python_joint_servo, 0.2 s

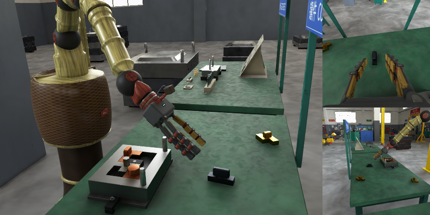R joints 34 38 43 56 -85 -24 -118, 812 -383 113, 77 -2 -64, -2 -100 0, 62. Torso joints 285. Camera 1056 -1115 501, -41 85 -33, 91 41 -5
arm.servo_j([0.588, 0.660, 0.748, 0.979, -1.478, -0.424, -2.056])
arm.gripper.move(0.062)
torso.move(0.285)

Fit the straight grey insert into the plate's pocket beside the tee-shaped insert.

arm.servo_j([0.558, 0.703, 0.752, 0.922, -1.431, -0.401, -2.072])
